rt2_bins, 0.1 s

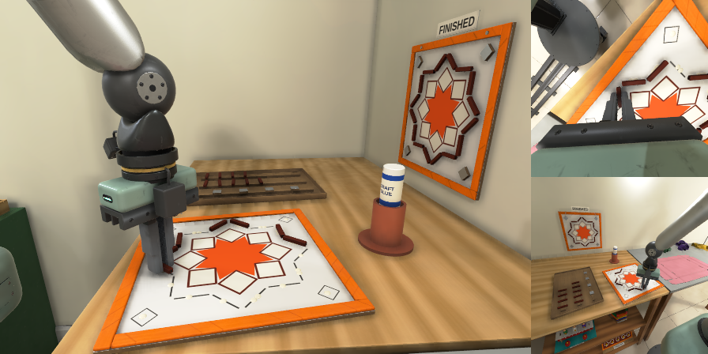R 367 134 800, -1 0 -100, 61 79 0, 7. Base. Camera 492 -230 1024, 5 96 -29, 100 -5 -1

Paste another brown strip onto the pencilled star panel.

0 128 128 128 128 128 128 241 128 128 128
